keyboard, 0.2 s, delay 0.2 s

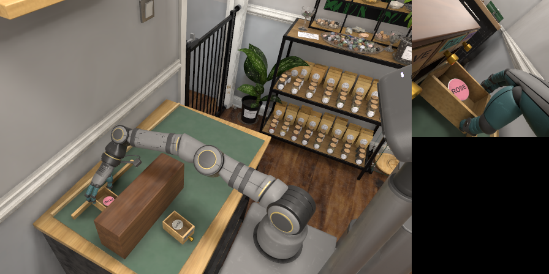R -297 852 613, -13 98 -14, -54 -18 -82, 53, tips 13 8 105, 17 73 105, 4 74 105. Base. Camera 939, 5 68 74, 100 -7 0

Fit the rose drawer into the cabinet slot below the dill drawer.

> d4 s3 x15
